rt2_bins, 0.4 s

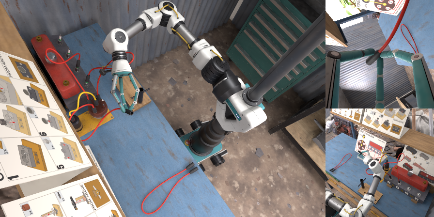R 514 -192 326, 26 91 -33, -78 0 -62, 9, tips 0 -19 198, 5 4 196, -6 4 197. Camera 664 140 1218, -29 -28 -91, -87 47 13

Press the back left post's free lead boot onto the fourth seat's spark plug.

0 136 111 173 179 127 98 235 128 129 128 128 128 128 128 128 128
